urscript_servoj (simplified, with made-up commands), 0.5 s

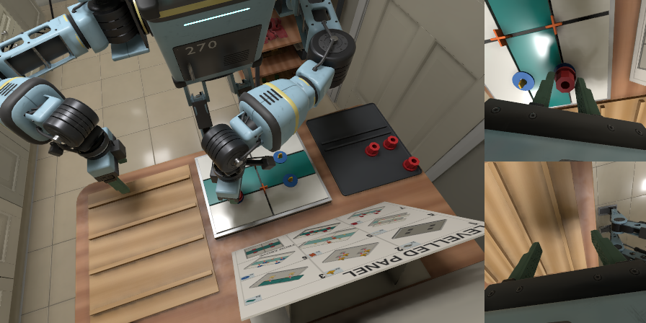R joints 116 74 -88 125 91 -91 -40, 400 -346 106, 1 1 -100, -100 0 -1, 81. L joints 112 -5 -91 65 87 -87 -45, 524 -86 59, 0 -1 -100, 91 -42 1, 35. Torso joints 419. Base. Camera 811 -108 701, -50 9 -86, 30 95 -7
right: servoj([2.0181, 1.2994, -1.5368, 2.1767, 1.5879, -1.5872, -0.6912])
right: rq_move(66)
left: servoj([1.9498, -0.0877, -1.5897, 1.1277, 1.5173, -1.5238, -0.7908])
left: rq_move(175)
set_torso([0.419])
set_base([0.000, 0.000, 0.0000])

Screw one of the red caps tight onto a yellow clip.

left: servoj([1.9444, -0.0890, -1.5826, 1.1231, 1.5130, -1.5303, 0.3953])
